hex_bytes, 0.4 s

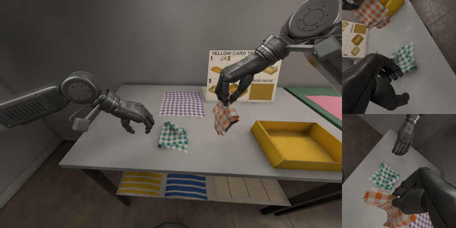R 179 215 305, 0 100 0, -99 0 10, 0, tips 15 38 125, 22 51 126, 1 52 126, -12 47 121, -28 49 109. L -122 332 283, -2 99 13, -99 0 -12, 37, tips 15 -20 124, 21 -73 125, 4 -73 125, -13 -74 122, -28 -76 109. Base. Head 3 32. Camera 1273, -1 66 75, 100 1 0

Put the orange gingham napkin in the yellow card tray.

8057FC7FE800800800FFF8008008008008008008008008008008008008008008008057FE7FD8008008009BF80080080080080080080080080080080080080080080080C535802800800
